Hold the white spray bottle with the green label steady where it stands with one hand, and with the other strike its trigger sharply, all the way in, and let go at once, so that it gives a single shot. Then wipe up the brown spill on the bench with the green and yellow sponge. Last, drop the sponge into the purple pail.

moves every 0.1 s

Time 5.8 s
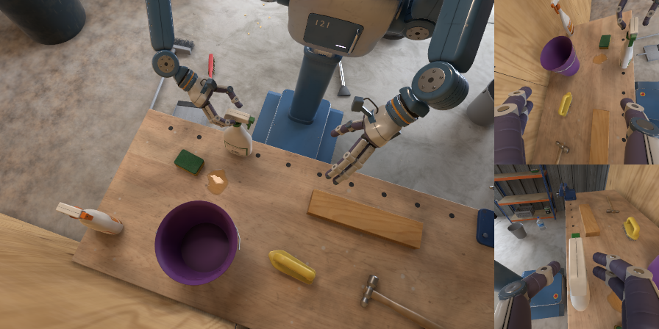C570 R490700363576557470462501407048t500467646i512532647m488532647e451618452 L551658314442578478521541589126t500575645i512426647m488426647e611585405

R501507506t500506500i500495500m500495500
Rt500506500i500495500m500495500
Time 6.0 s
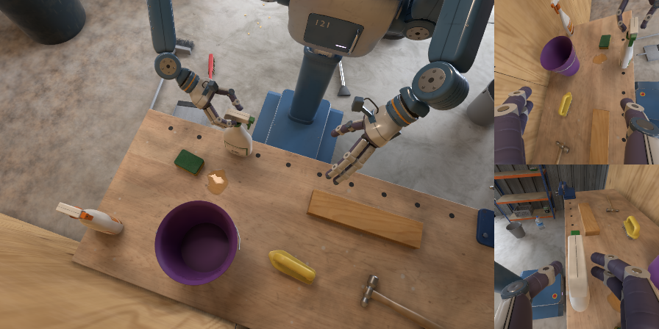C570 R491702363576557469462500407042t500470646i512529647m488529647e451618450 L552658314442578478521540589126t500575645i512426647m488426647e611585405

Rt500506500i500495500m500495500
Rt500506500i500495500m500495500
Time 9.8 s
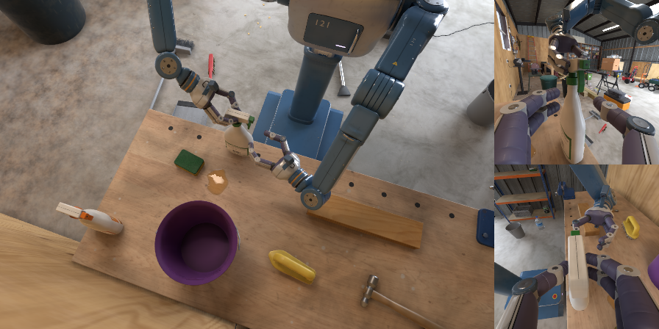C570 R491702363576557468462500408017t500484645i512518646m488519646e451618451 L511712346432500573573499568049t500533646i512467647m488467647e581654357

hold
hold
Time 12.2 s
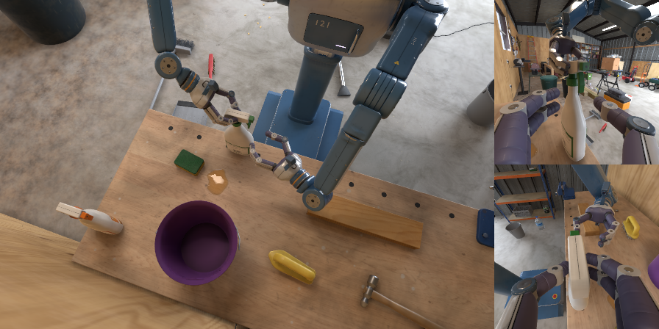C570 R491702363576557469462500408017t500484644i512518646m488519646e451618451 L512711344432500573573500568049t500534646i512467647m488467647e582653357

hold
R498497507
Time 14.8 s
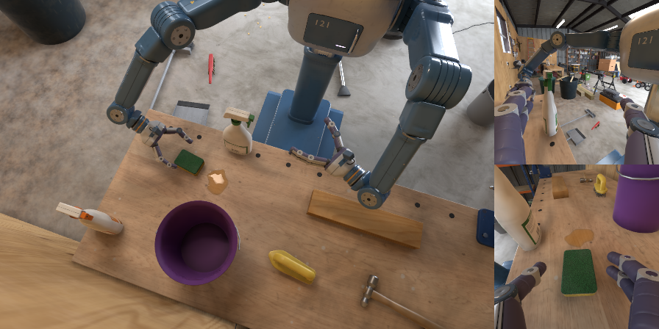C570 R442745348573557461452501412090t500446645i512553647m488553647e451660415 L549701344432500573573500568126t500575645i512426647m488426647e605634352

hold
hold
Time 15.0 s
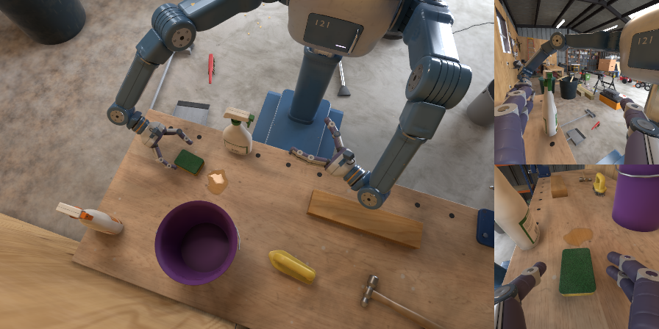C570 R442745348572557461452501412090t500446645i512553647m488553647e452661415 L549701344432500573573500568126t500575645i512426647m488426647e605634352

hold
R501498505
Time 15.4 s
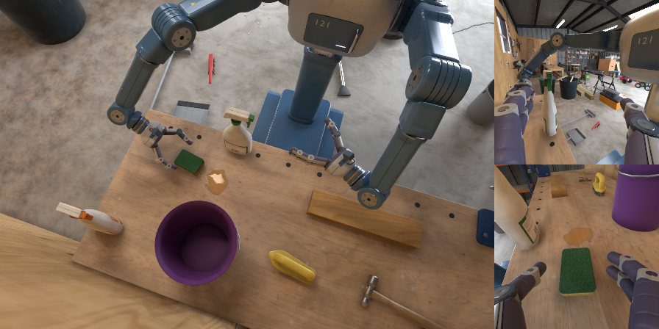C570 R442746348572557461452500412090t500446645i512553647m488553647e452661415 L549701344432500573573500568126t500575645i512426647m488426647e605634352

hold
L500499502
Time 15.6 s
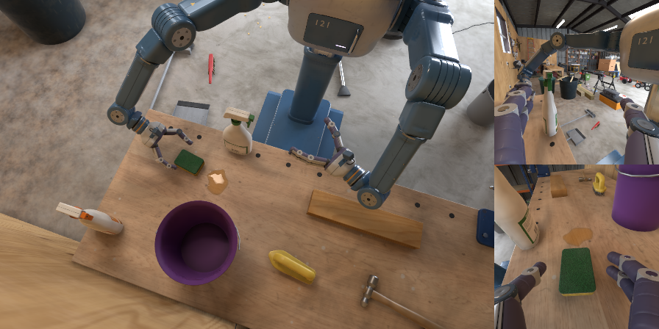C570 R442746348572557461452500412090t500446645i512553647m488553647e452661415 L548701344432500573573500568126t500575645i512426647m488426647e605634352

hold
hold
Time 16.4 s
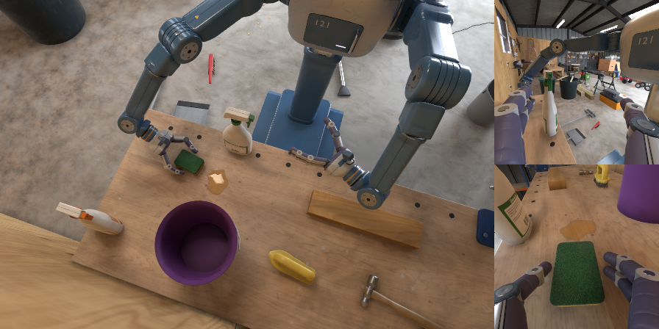C570 R447757346572557461452501412077t500453646i512547647m488548647e455670411 L548701344432500573573500568126t500575645i512426647m488426647e604634352

R506505504t500497500i500501500m500501500
Ri500501500m500501500
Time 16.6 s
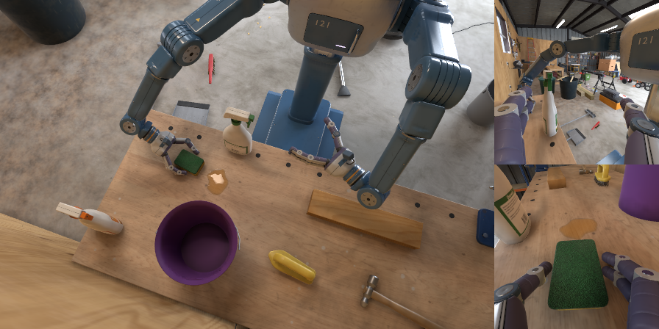C570 R447759346573557461452501412074t500454646i512545647m488545647e455672411 L548701344432500573573500568126t500575645i512426647m488426647e604634352

hold
hold
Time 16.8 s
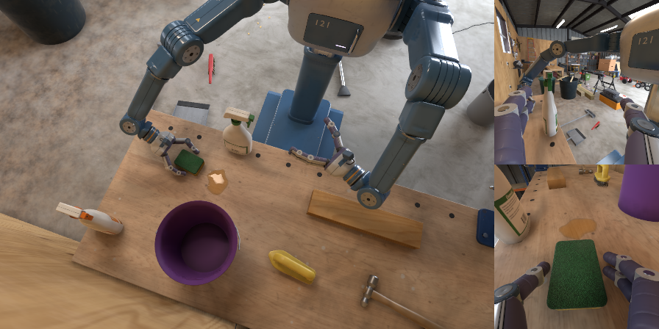C570 R447758345572557461452501412079t500452646i512547647m488547647e456672411 L548701344432500573573500568126t500575645i512426647m488426647e604634352

hold
hold
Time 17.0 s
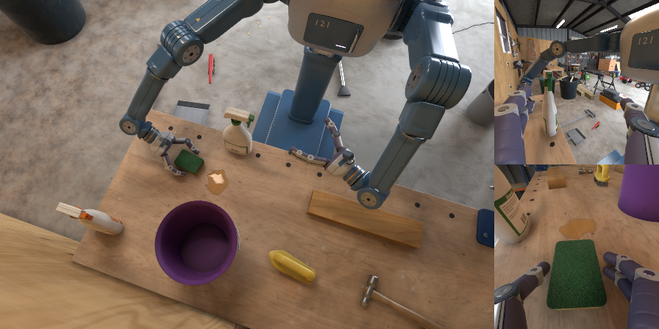C570 R447758345572557461452501412079t500451646i512547647m488547647e455672411 L548701344432500573573500568126t500575645i512426647m488426647e604634352

Rt500512500i500488500m500488500
R504497506
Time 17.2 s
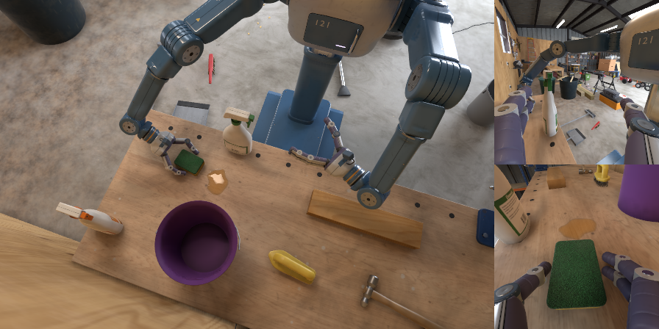C570 R447758345572557461452501412075t500453646i512545647m488545647e455672411 L548701344432500573573500568126t500575645i512426647m488426647e604634352

Rt500511500i500488500m500488500
Rt500511500i500488500m500488500
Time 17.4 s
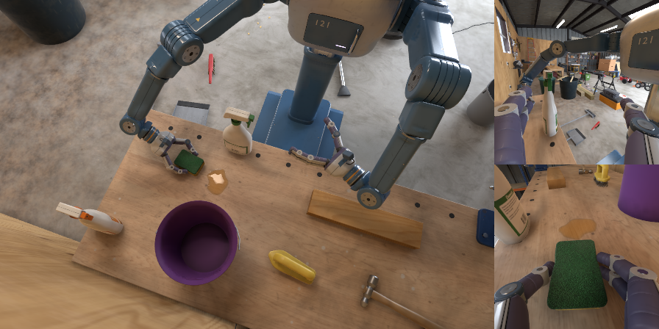C570 R447758345572557461452501412058t500462646i512536647m488537647e455672411 L548701344432500573573500568126t500575645i512426647m488426647e604634352

Rt500511500i500488500m500488500
Rt500512500i500488500m500488500
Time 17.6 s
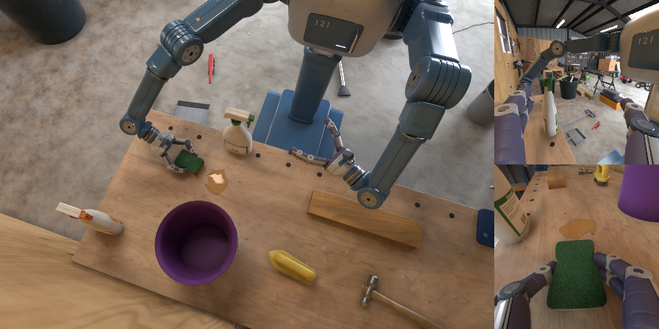C570 R447758345572557461452500412049t500466646i512531647m488532647e455672411 L548701344432500573573500568126t500575645i512426647m488426647e604634352

Rt500507498i500495499m500495499
Rt500520494i500485496m500484496
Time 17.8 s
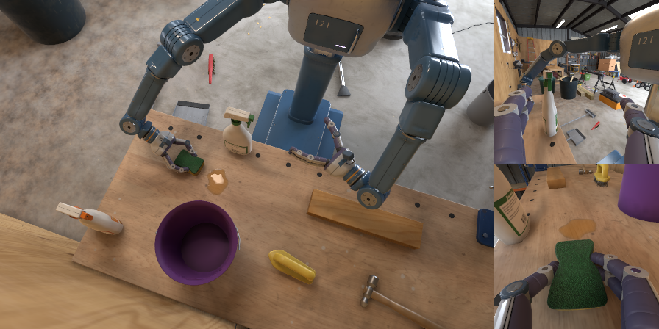C570 R447758345572557461452500412045t500468646i512529647m488531647e455672411 L548701344432500573573500568126t500575645i512426647m488426647e604634352

Rt500532488i500476492m500474492
Rt500534486i500474491m500472491
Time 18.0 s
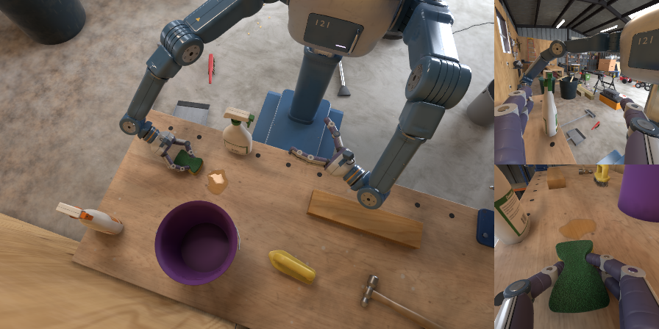C570 R447758345572557461452500412024t500480643i512519645m488523645e455672411 L548701344432500573573500568126t500575645i512426647m488426647e604634352

Rt500528487i500477492m500475491
Rt500521491i500482494m500479493
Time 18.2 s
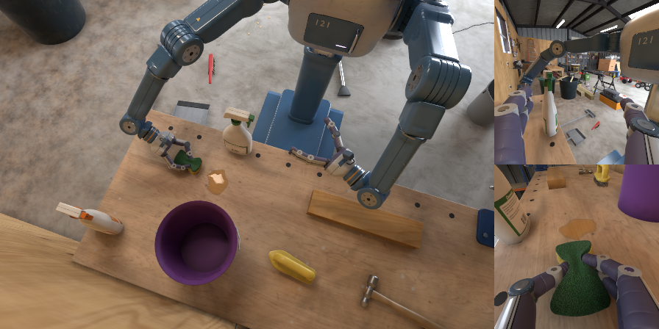C570 R447758345572557461452500412015t500485641i512516644m488519645e455672411 L548701344432500573573500568126t500575645i512426647m488426647e604634352

Rt500515495i500487496m500484495
Rt500509498i500491498m500489497
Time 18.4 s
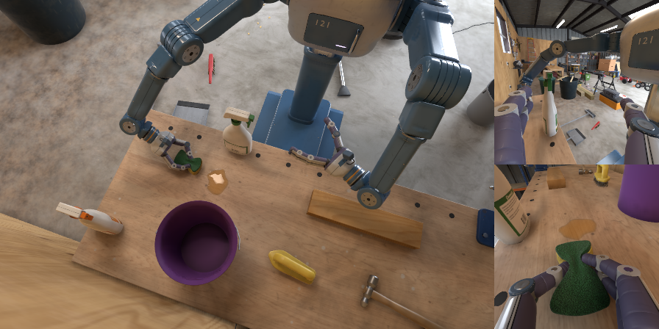C570 R447758345572557461452500412017t500484643i512516645m488519645e455672411 L548701344432500573573500568126t500575645i512426647m488426647e604634352

Rt500505499i500495499m500492498
Rt500504499i500496499m500494499
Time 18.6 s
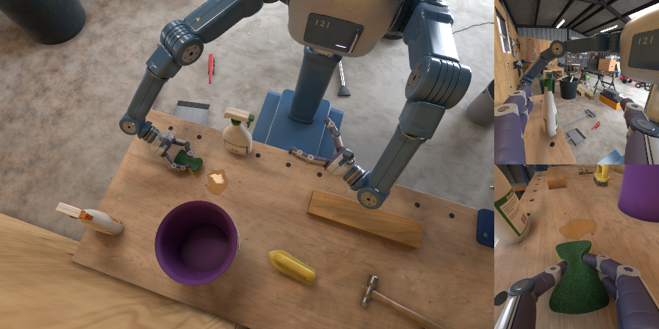C570 R447758345572557461452500412021t500481644i512517645m488521646e455672411 L548701344432500573573500568126t500575645i512426647m488426647e604634352

R504497506t500503500i500498500m500496500
R507487502500501500500t500503500i500498500m500496500
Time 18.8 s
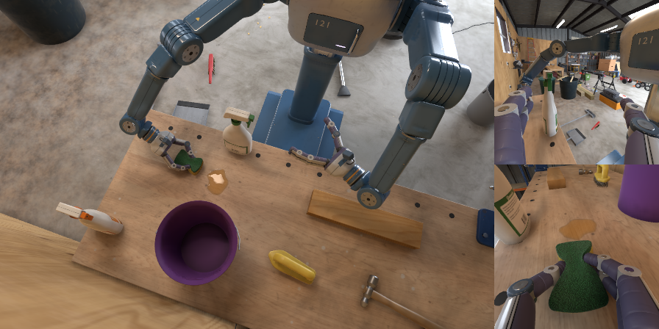C570 R447758345572557461452500412026t500478645i512519646m488523647e455672411 L548701344432500573573500568126t500575645i512426647m488426647e604634352

R512475498500502500500t500503499i500498500m500496499
R526475495500503500500t500504499i500498500
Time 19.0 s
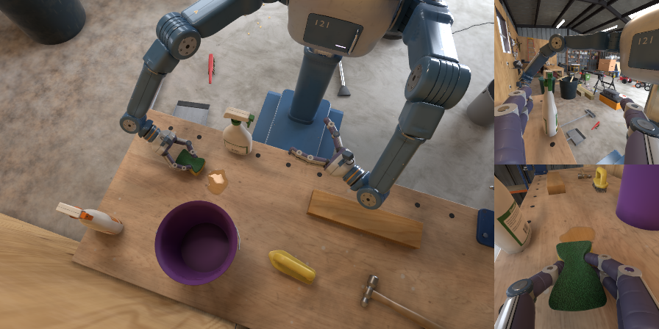C570 R451752344572556459450500413030t500475646i512520647m488524648e455665411 L548701344432500573573500568126t500575645i512426647m488426647e604634352

R541484493500504500500t500504499
R541499494500505501500m500495499
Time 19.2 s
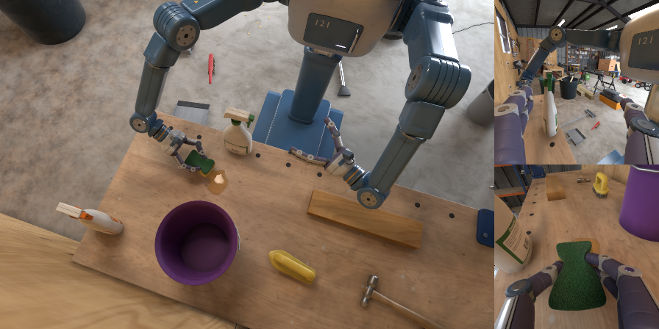C570 R461750341571556457448500415032t500474646i512521647m488525648e455655410 L548701344432500573573500568126t500575645i512426647m488426647e604634352

R535512497500505502500t500505499i500497499
R522520499
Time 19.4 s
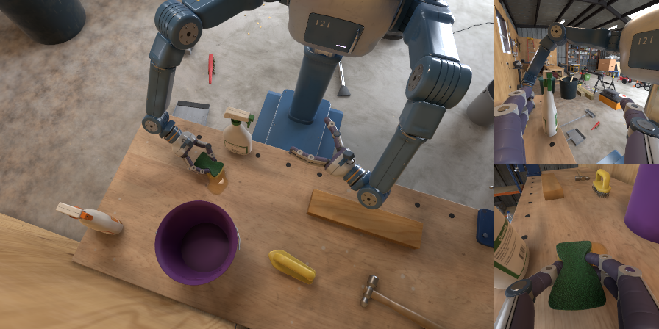C570 R468754340568557455445499416033t500473647i512522648m488526648e457653409 L549701344432500573573501568126t500575645i512426647m488426647e604634352

R509522501t500505499
R502515503500501500500i500497499
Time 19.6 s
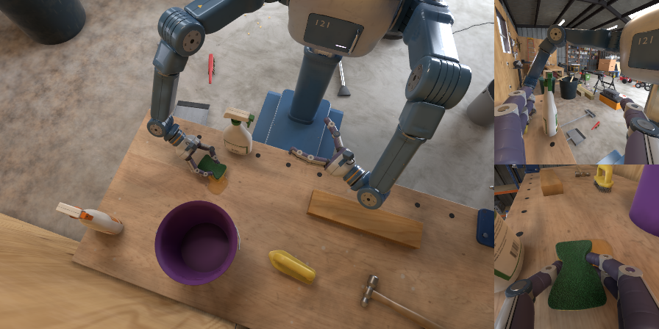C570 R469758340568557455445499416034t500473647i512522648m488526648e459656406 L548701344432500573573500568126t500575645i512426647m488426647e604634352

hold
R501501503i500496499
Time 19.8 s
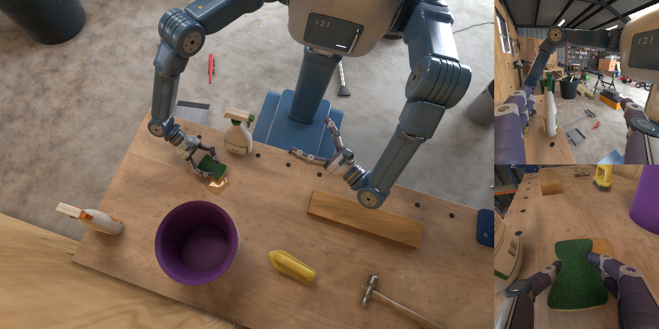C570 R469759340568557454445499417035t500473647i512523648m488526648e459657406 L548701344432500573573500568126t500575645i512426647m488426647e604634352

Rt500508498i500494498m500492498
Rt500509498i500493498
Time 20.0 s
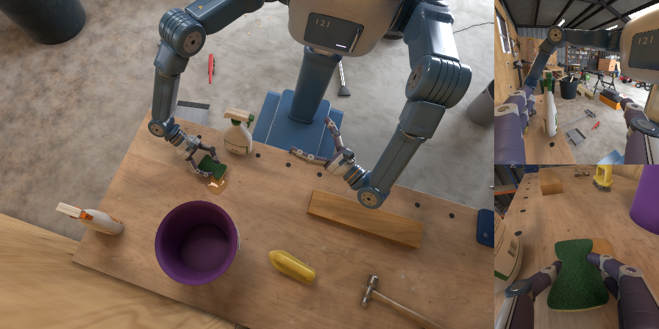C570 R469759340568557454445499417035t500473647i512523647m488526648e459657406 L548701345432500573573501568126t500575645i512426647m488426647e604634352

R503500500m500491498
R512500494t500510497i500493498
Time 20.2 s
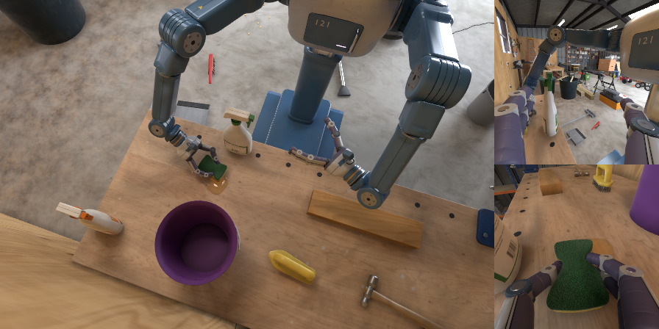C570 R470759340568557454444499417033t500473646i512522647m488525647e459657406 L548701344432500573573500568126t500575645i512426647m488426647e604634352

R522500488t500510497m500491498
R530500482
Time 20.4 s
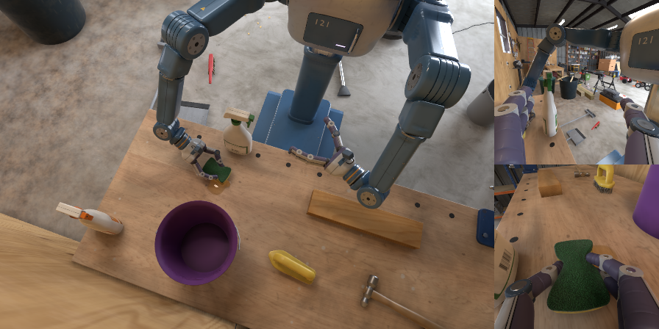C570 R475759336568557454444499417031t500475646i512522647m488524647e462656403 L548701345432500573573500568126t500575645i512426647m488426647e604634352

R531500479t500510498i500492498m500491498
R528500478t500510498m500491498
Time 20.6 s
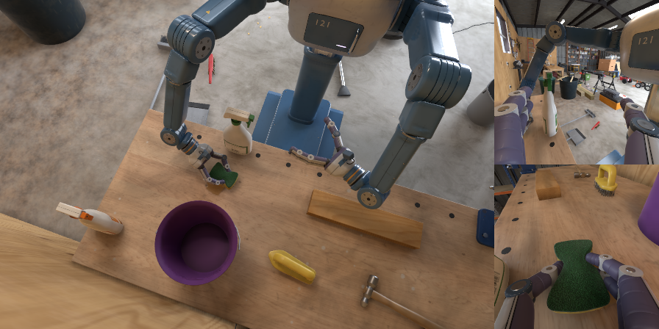C570 R480759332568557454445499417031t500475646i512521647m488524647e466656399 L548701344432500573573501568126t500575645i512426647m488426647e604634352

R518500480m500491498
R497499485500500500500t500509498i500494499m500492498
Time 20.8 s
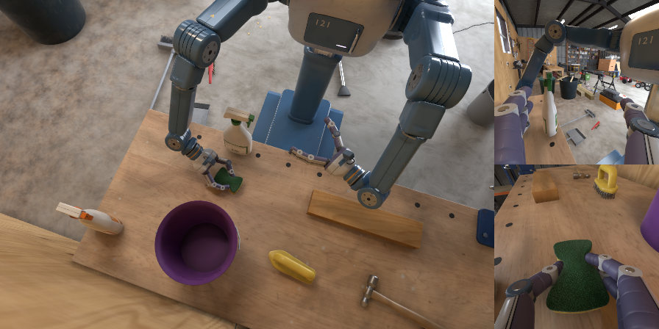C570 R484759327568557455445500417029t500475646i512520647m488523647e469657396 L549701344432500573573501568126t500575645i512426647m488426647e604634352

R480499494t500507498i500495499m500494499
R470499508t500506498i500496499m500495499
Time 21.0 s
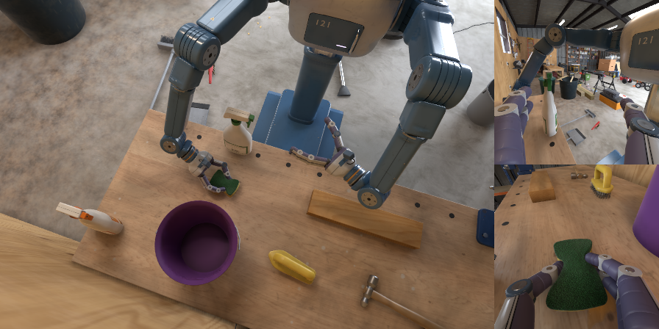C570 R480759325568557455445500417030t500475646i512521647m488523647e469659397 L549701344432500573573501568126t500575645i512426647m488426647e604634352

R468499520t500505499i500497499m500496499
R466499525
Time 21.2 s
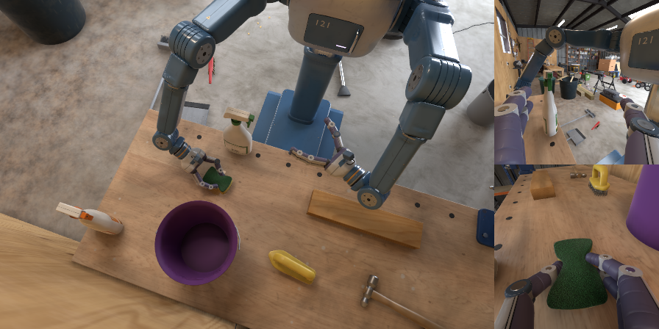C570 R474759328568557455445500417032t500474646i512521647m488524647e465660399 L548701344432500573573500568126t500575645i512426647m488426647e604634352

R468499519
R472499502t500508498i500495499m500493498
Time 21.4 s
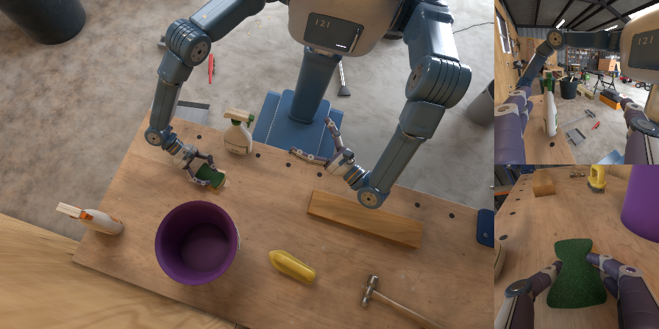C570 R465759332568557454445499417033t500473646i512522647m488525648e462662402 L548701345432500573573501568126t500575645i512426647m488426647e604634352

R488501489502500500500t500509498i500494499
R510501483
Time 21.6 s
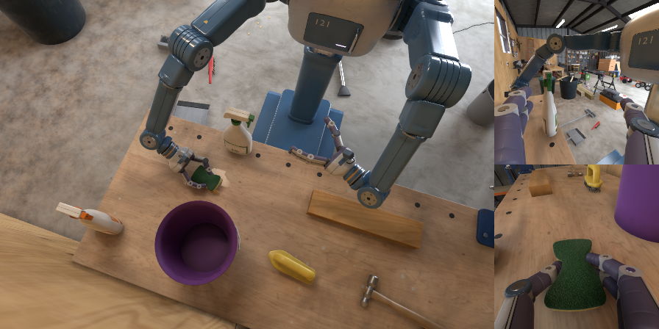C570 R464759328569557455445500416032t500473646i512521647m488523647e463667402 L548701345432500573573501568126t500575645i512426647m488426647e604634352

R527501482m500494499
R533501484
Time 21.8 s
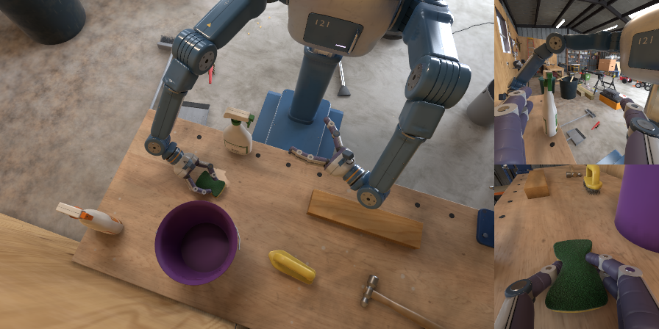C570 R469759323568558455445500416032t500473646i512521647m488523647e466667399 L548701344432500573573500568126t500575645i512426647m488426647e604634352

R532501488
R528501491t500508498i500495499m500494499
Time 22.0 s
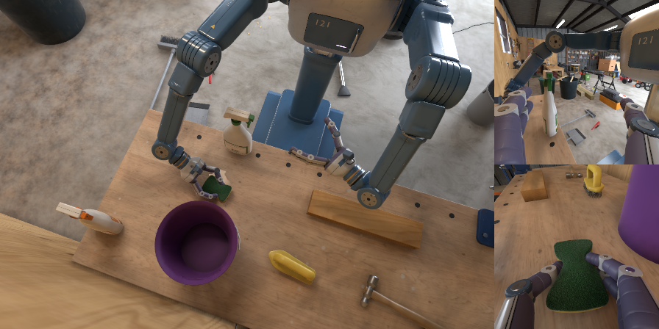C570 R475759319568558455445500416032t500474646i512522647m488524647e469666396 L548701344432500573573500568126t500575645i512426647m488426647e604634352

R522501495t500507498i500496499m500495499
R514502501t500506499
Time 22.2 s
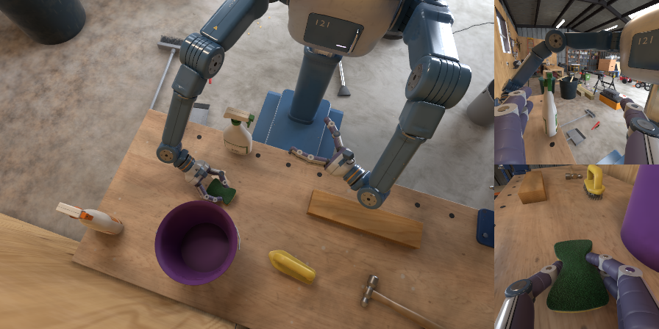C570 R478759317568558455445500416032t500474646i512522647m488524647e472666395 L548701344432500573573500568126t500575645i512426647m488426647e604634352

Rm500495499
hold
